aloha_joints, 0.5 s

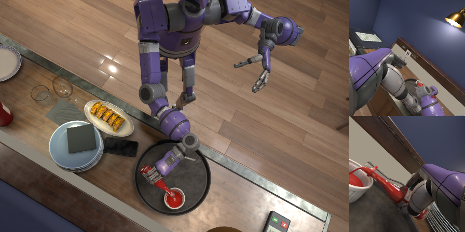R joints 69 12 -38 57 -36 -93 72, 651 -324 79, 13 -58 -81, 44 -69 57, 39, tips 16 18 125, 20 72 125, 5 72 125, -12 72 122. L joints 81 59 -27 137 -110 71 -72, 422 93 383, 24 -86 -46, -97 -26 -3, 96, tips 15 12 123, 21 -106 124, 4 -106 125, -13 -107 122. Torso joints 502. Camera 873 -424 1333, -35 19 -92, 28 96 9
[1.407, 1.029, -0.473, 2.387, -1.925, 1.235, -1.263, 1.00, 0.015, 0.012, 0.123, 0.021, -0.106, 0.124, 0.004, -0.106, 0.125, -0.013, -0.107, 0.122, 1.205, 0.218, -0.660, 1.003, -0.624, -1.626, 1.249, 0.40, 0.016, 0.018, 0.125, 0.020, 0.072, 0.125, 0.005, 0.072, 0.125, -0.012, 0.072, 0.122, 0.502]

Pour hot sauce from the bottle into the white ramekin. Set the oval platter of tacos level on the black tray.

[1.406, 1.030, -0.472, 2.387, -1.924, 1.234, -1.264, 1.00, 0.015, 0.012, 0.123, 0.021, -0.106, 0.124, 0.004, -0.106, 0.125, -0.013, -0.107, 0.122, 1.120, 0.283, -0.617, 1.181, -0.582, -1.607, 1.411, 0.25, 0.018, 0.050, 0.115, 0.020, 0.055, 0.121, 0.004, 0.063, 0.122, -0.012, 0.067, 0.121, 0.502]
